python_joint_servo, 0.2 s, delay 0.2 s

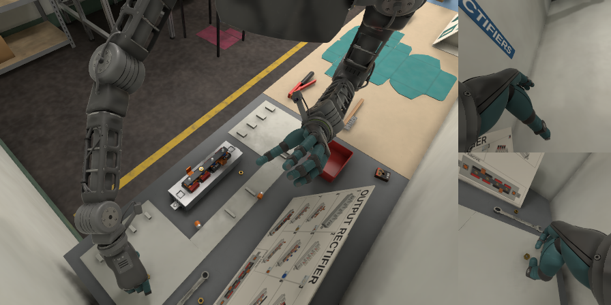R joints 52 20 -70 41 91 -37 -48, 662 -157 25, 1 0 -100, 65 76 1, 13, tips 17 27 106, 18 67 108, 7 43 74, -10 40 66. L joints -25 3 -15 134 35 -1 4, 460 93 395, 77 -61 -15, -50 -44 -75, 96, tips 15 12 123, 21 -106 124, 4 -106 125, -13 -107 122. Torso joints 486. Base. Camera 745 87 805, -56 -16 -81, -30 95 3
right.servo_j([0.912, 0.344, -1.226, 0.708, 1.590, -0.641, -0.836])
right.gripper.move(0.013)
right.move_thumb(0.017, 0.027, 0.106)
right.move_index(0.018, 0.067, 0.108)
right.move_middle(0.007, 0.043, 0.074)
right.move_ring(-0.010, 0.040, 0.066)
left.servo_j([-0.431, 0.050, -0.258, 2.344, 0.616, -0.012, 0.076])
left.gripper.move(0.096)
left.move_thumb(0.015, 0.012, 0.123)
left.move_index(0.021, -0.106, 0.124)
left.move_middle(0.004, -0.106, 0.125)
left.move_ring(-0.013, -0.107, 0.122)
torso.move(0.486)
base.move(0.000, 0.000, 0.000)

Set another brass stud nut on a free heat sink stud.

right.servo_j([0.906, 0.341, -1.224, 0.706, 1.591, -0.639, -0.848])
right.move_index(0.018, 0.067, 0.107)
right.move_ring(-0.010, 0.040, 0.065)
